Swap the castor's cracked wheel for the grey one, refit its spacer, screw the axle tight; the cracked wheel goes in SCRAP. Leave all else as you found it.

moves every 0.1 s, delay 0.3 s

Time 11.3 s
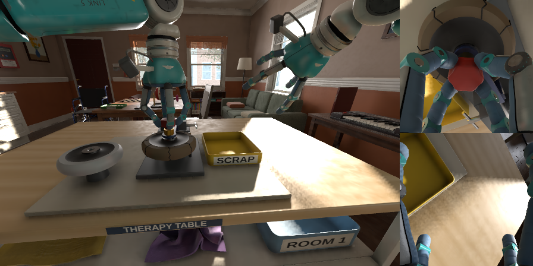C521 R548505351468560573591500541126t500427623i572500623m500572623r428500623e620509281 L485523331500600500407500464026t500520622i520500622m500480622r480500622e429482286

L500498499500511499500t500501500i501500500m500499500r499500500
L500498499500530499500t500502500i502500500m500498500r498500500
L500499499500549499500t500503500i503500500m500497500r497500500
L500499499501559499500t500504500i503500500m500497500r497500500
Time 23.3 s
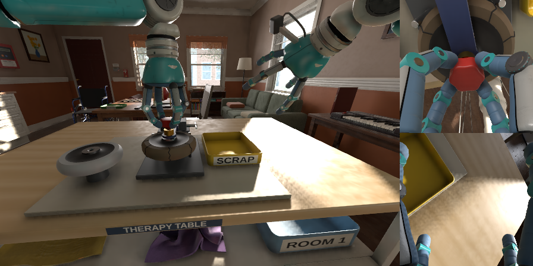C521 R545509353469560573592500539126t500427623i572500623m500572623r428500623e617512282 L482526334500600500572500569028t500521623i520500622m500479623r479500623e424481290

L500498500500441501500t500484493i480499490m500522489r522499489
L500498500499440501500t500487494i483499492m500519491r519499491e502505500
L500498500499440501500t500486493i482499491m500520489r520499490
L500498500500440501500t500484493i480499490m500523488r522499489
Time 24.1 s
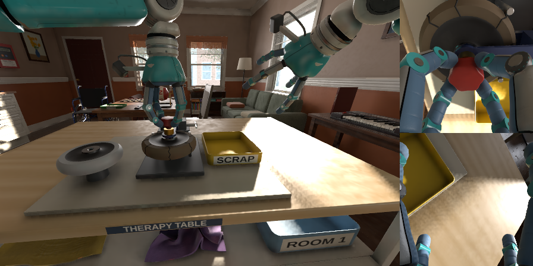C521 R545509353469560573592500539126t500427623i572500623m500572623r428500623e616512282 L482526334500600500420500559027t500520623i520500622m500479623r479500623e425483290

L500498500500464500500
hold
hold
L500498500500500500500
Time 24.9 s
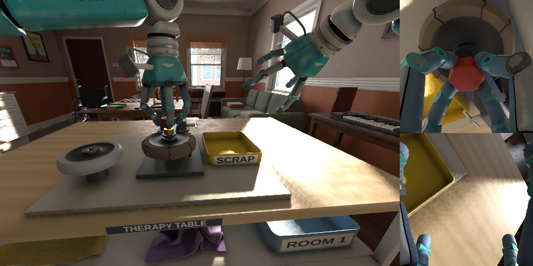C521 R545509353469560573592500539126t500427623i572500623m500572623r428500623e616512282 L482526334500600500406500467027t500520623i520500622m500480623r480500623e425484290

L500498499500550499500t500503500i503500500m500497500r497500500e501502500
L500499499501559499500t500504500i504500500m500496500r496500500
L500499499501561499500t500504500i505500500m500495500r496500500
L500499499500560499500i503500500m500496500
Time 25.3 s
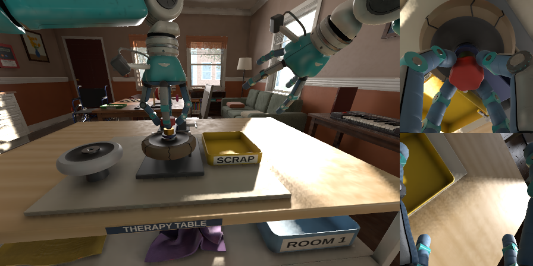C521 R548505351468560573591500541126t500427623i572500623m500572623r428500623e620509282 L485522331500600500400500496032t500523623i523500623m500477623r477500623e429480286

L500498499500561499500m500498500r498500500
L500498499501561499500t500501500
L500498499501561499500
L500499499500560499500
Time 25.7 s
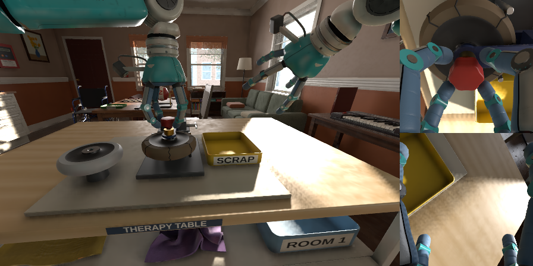C521 R545509353469560573592500539126t500427623i572500623m500572623r428500623e617512282 L482526334500600499435500576040t500527623i527500623m500473623r474500623e425483290

L500499499500560499500
L501499499501560499500
L501498499501561499500
L500498499500562499500
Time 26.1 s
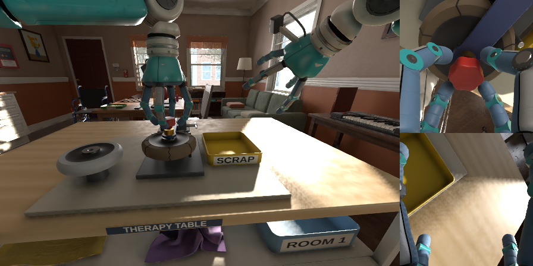C521 R545509353469560573592500539126t500427623i572500623m500572623r428500623e617512282 L482526334500600500518500598041t500527623i527500623m500473623r473500623e425481290

L500498499500561499500
L500499499501561499500
L500499499501561499500
L500498499500560499500e499502499
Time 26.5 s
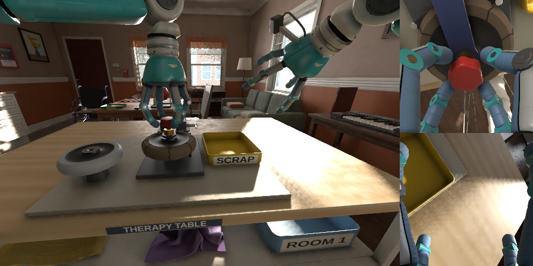C521 R545509353469560573592500539126t500427623i572500623m500572623r428500623e616512282 L482526334500600500588500548041t500527623i527500623m500473623r473500623e425480290

L500498499500561499500
L500499499500560499500
L500499499500561499500
L500498499500561499500
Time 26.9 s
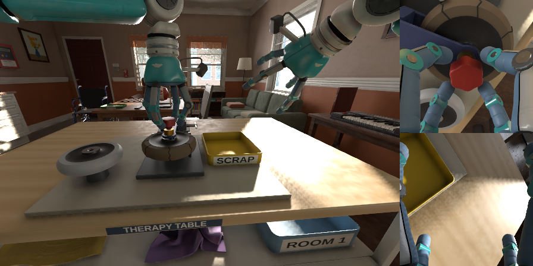C521 R545509353469560573592500539126t500427623i572500623m500572623r428500623e616512282 L482526334500600500592500462041t500527623i527500623m500473623r473500623e424480290

L500498499501561499500
L500498499501561499500
L500499499500560499500
L500499499500560499500
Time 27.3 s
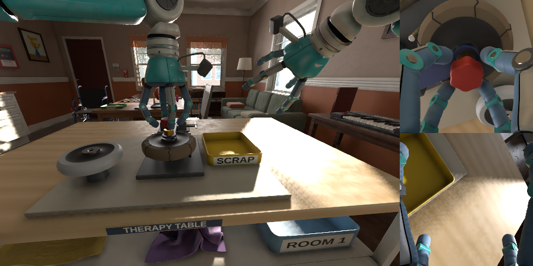C521 R548506351468560573591500541126t500427623i572500623m500572623r428500623e620509281 L485522331500600500529500404041t500527623i527500623m500473623r473500623e428476287

L500499499500556499500
L500498499500536500500
L500498499500514500500
hold
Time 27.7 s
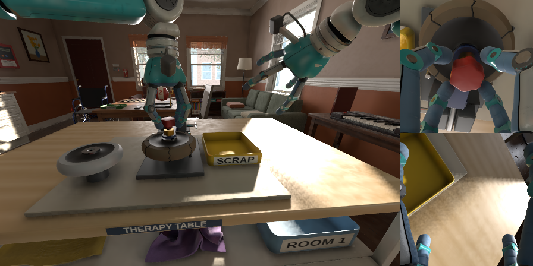C521 R548506351468560573591500541126t500427623i572500623m500572623r428500623e620509281 L485522331500600500445500417041t500527623i527500623m500473623r473500623e428475286

hold
L500499499501497500500t500495500i496500500m500504500r504500500
L501499499501493500500m500505500r505500500
L500498499500488500500t500495500i496500500m500505500
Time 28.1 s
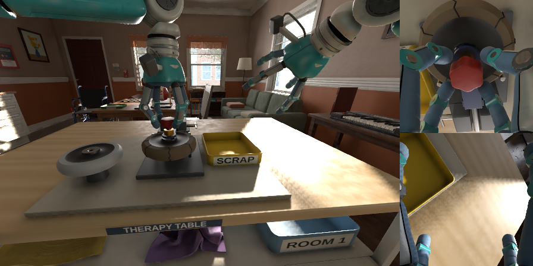C521 R548506351468560573591500541126t500427623i572500623m500572623r428500623e620509281 L485522331500600500428500431041t500527623i527500623m500473623r473500623e428475287

L500498499500481500500t500495500i495500500m500505500r505500500
L500498500500465501500t500495500m500505500r505500500e501503500
L500499499500450501500t500499500i495500500m500501500r501500500
L501499499499442501500t500495498i494500498m500506498r506500498
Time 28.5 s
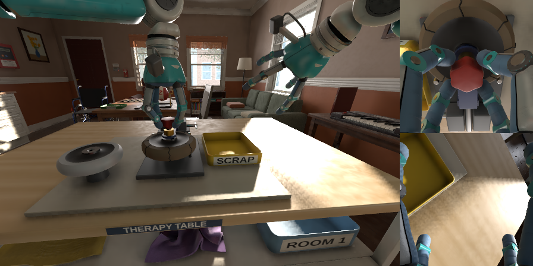C521 R545509353469560573592500539126t500427623i572500623m500572623r428500623e617512282 L482526333500600500436500423032t500523623i523500623m500477623r477500623e424478290

L500499499500440501500t500488494i485500493m500516492r516500492
L500499499500441501500t500482490i477500487m500525486r525500486
L500498499500440501500t500481490i476500486m500526485r526500485
L500498499500440501500m500525486r525500486e501505500
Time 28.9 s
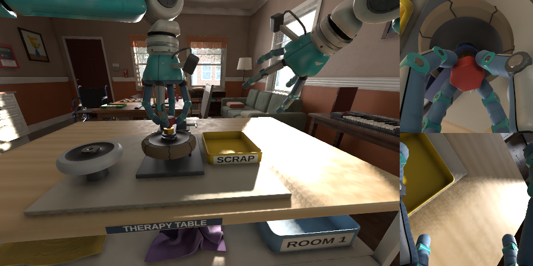C521 R545508353469560573592500539126t500427623i572500623m500572623r428500623e616512282 L482525334500600500504500400030t500521624i521500623m500478623r478500624e425478290

L500498499500440501500
L500498499500441501500
L500498499500441501500
L500498499500441501500
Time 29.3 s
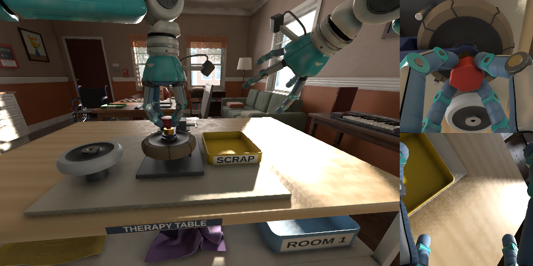C521 R548505351468560573591500541126t500427623i572500623m500572623r428500623e620509281 L485522331500600500580500440027t500520623i520500622m500479623r479500623e428476286

L500498499500440501500
L500498499500440501500
L500498499500441501500
L500498499500441501500
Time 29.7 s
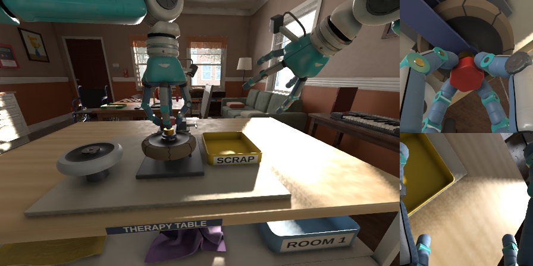C521 R548505351468560573591500541126t500427623i572500623m500572623r428500623e620509281 L485522331500600500597500523027t500520623i520500622m500479623r479500623e428477286

L500498499499440501500
L501498499499440501500e501505499
L501498499500440501500
L501498499500440501500
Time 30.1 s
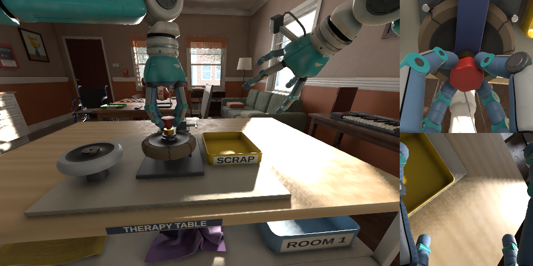C521 R548505351468560573591500541126t500427623i572500623m500572623r428500623e620509281 L485522331500600500545500589027t500520623i520500622m500479623r479500623e428477286

L501498499499441501500
L501498499499441501500
L501498499500440501500
L501498499500440501500
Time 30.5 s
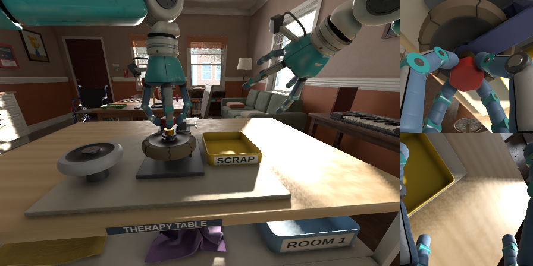C521 R548505351468560573591500541126t500427623i572500623m500572623r428500623e620509281 L485522331500600500460500592027t500520623i520500622m500479623r480500623e428478286

L500498499500440500500e502506501
L500498499499440500500
L500498500499444500500
L500498500500465501500
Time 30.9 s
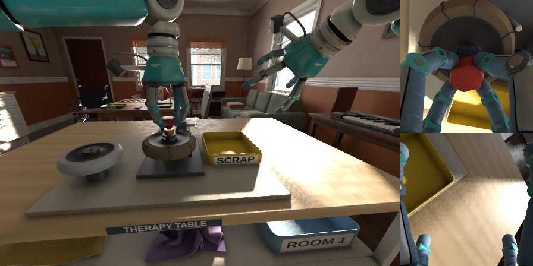C521 R545509353469560573592500539126t500427623i572500623m500572623r428500623e617512282 L482526334500600500404500529027t500520623i520500622m500479623r480500623e425483290

L500498499500487501500
hold
hold
hold
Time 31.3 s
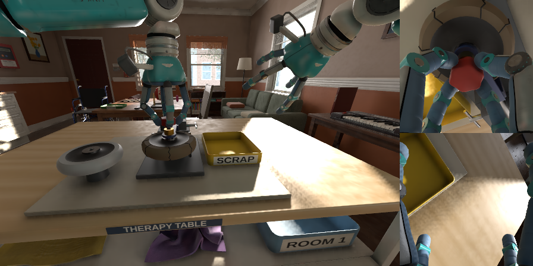C521 R545509353469560573592500539126t500427623i572500623m500572623r428500623e616512282 L482526334500600500406500467027t500520623i520500622m500479623r480500622e425484290

hold
L500498500500504499500t500491496i487500494m500513494r513500494
L500498500500511499500t500499500i499500500m500501500r501500500
L501498499500530499500t500501500i501500500m500499500r499500500
L501498499500549499500t500503500i502500500m500497500r497500500
L501499499501558499500t500503499i503500499m500497499r497500499
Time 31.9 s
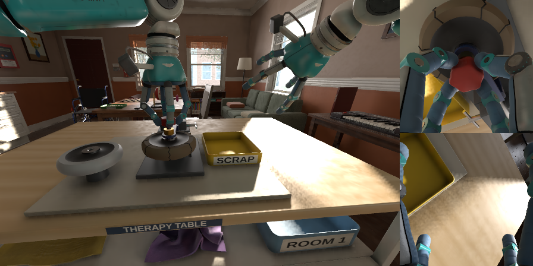C521 R548505351468560573591500541126t500427623i572500623m500572623r428500623e620509281 L485522331500600500406500467027t500520623i520500622m500479623r480500623e429481286

L500499499501561499500t500504500i505500500m500495500r495500500
L500498499501562499500t500504500m500496500r496500500
L500498499500561499500
L500498499500561499500
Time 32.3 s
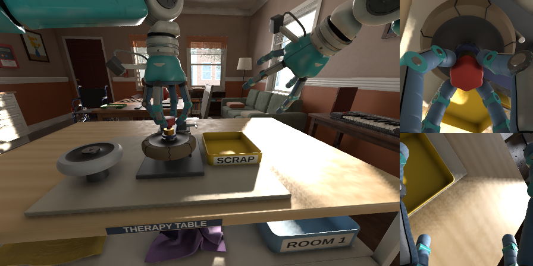C521 R548505351468560573591500541126t500427623i572500623m500572623r428500623e620509281 L485522331500600500404500527033t500524623i523500623m500477623r477500623e429480286

L500499499501561499500
L500499499501561499500
L500499499500561499500e501501500
L500498499500561499500
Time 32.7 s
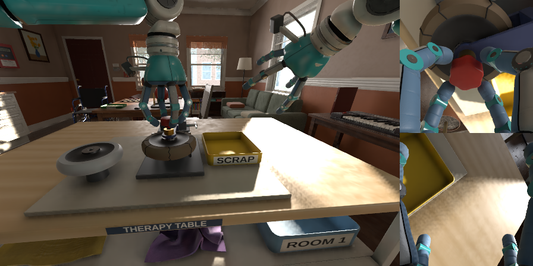C521 R548505351468560573591500541126t500427623i572500623m500572623r428500623e620509281 L485522331500600500461500592041t500527623i527500623m500473623r473500623e429478286

L501498499501561499500
L500498499501561499500
L500499499501560499500
L500499499500560499500
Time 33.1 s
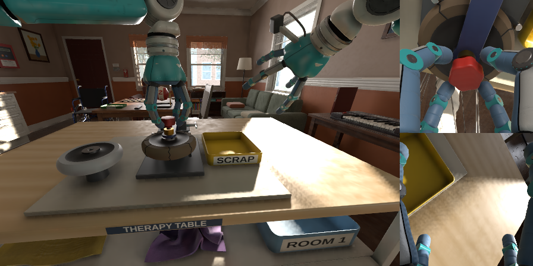C521 R545509353469560573592500539126t500427623i572500623m500572623r428500623e616512282 L482525334500600499549501587041t500528623i527500623m500473623r473500623e425481290

L500498499500561499500
L500498499500561499500
L500499499501561499500
L500499499501561499500
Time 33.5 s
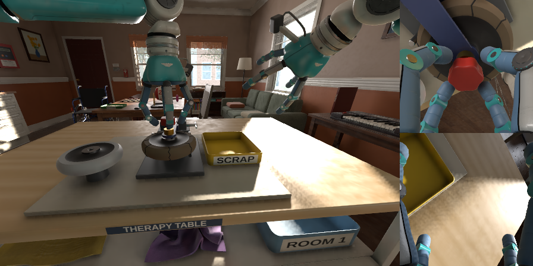C521 R545509353469560573592500539126t500427623i572500623m500572623r428500623e616512282 L482525334500600500599500517041t500528623i527500623m500473623r473500623e425480290

L500498499500562499500
L500498499500560499500
L500499499500560499500
L500499499500561499500e501503500
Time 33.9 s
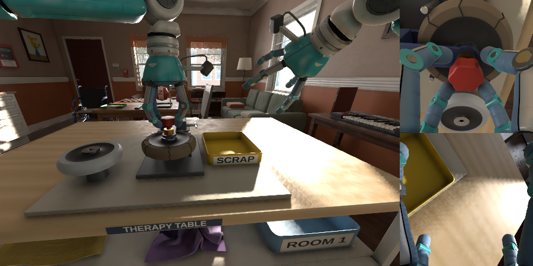C521 R548505351468560573591500541126t500427623i572500623m500572623r428500623e620509282 L485522331500600500575500434041t500528623i527500623m500473623r473500623e428475287

L500498499500562499500
L500499499501561499500
L500498499501556499500
L500498499500535500500
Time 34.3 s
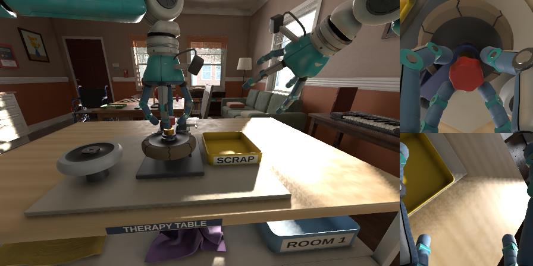C521 R548505351468560573591500541126t500427623i572500623m500572623r428500623e620509281 L485522331500600500496500400041t500528623i527500623m500473623r473500623e428475287

L500498499500514500500
hold
L500499499
L500499499500499500500t500496500i496500500m500503500r503500500
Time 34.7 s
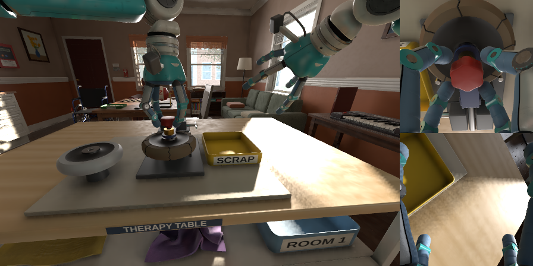C521 R545509353469560573592500539126t500427623i572500623m500572623r428500623e617512282 L482525334500600500429500430041t500528623i527500623m500473623r473500623e425478290

L500500499500497500500t500495500m500504500r504500500
L500500499500494500500t500495500i495500500m500504500
L500500499500488500500t500495500i495500500m500504500r504500500
L500499500500481500500t500495500i495500500m500504500r504500500
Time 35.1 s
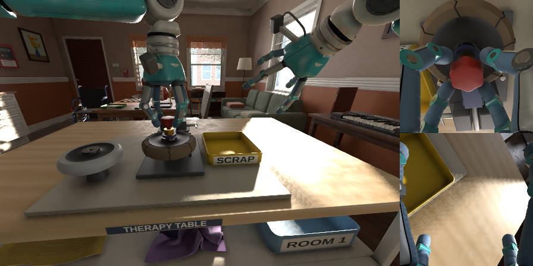C521 R545509353469560573592500539126t500427623i572500623m500572623r428500623e616512282 L482525333500600500427500431039t500526623i526500623m500474623r474500623e424478290

L500498500500465500500t500500499i495500500m500504500r504500500
L501498499500449501500t500498499i498500499m500501500r501500500
L501499499500442501500t500491496i489500495m500510496r510500496
L500499499500441501500t500484494i481500490m500519491r519500491
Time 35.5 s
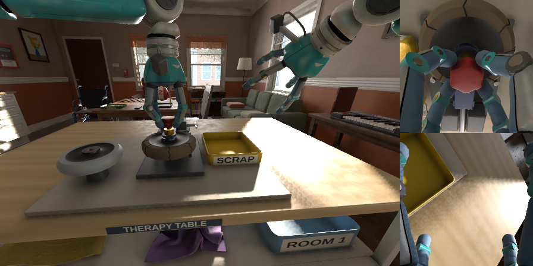C521 R545509353469560573592500539126t500427623i572500623m500572623r428500623e617512282 L482526334500600500445500417031t500522624i522500624m500478623r477500623e424479290

L500498499500440501500t500486494m500518491e499504499
L500498500499439501500
L500498499499440501500
L500498499500440501500i483500492
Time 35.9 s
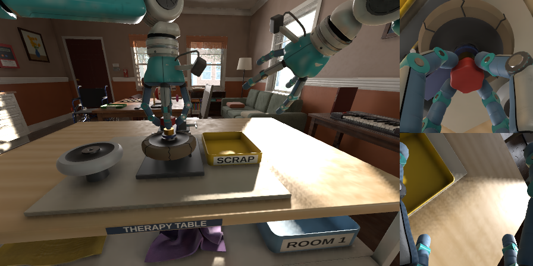C521 R548505351468560573591500541126t500427623i572500623m500572623r428500623e620509281 L485522331500600500526500404028t500520623i520500623m500479623r479500623e428475287

L500498499500440501500
L500498499500440501500
L500498499500440501500
L500498499500440501500
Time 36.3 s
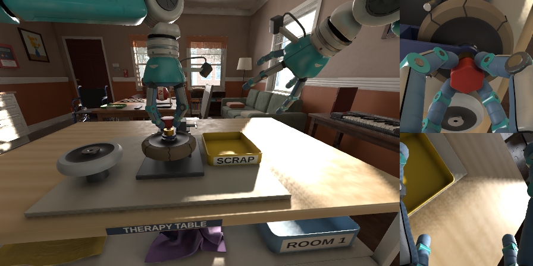C521 R548506351468560573591500541126t500427623i572500623m500572623r428500623e620509281 L485523331500600500591500459028t500520623i520500622m500479623r479500623e428476286

L501498499500441501500e501504500
L501498499499440501500
L501498499499441501500
L501498499500440501500t500486493i481500490m500520490r520500489
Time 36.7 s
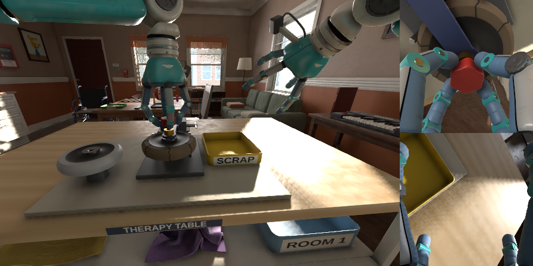C521 R548506351468560573591500541126t500427623i572500623m500572623r428500623e620509281 L485522331500600500590500544028t500520623i520500622m500479623r479500623e428477286

L501498499500440501500t500484492i478500489m500522488r523500488
L501498499499440501500t500483491i476500487m500525486r525500486
L501498499499441501500
L501497499499440501500e503506500
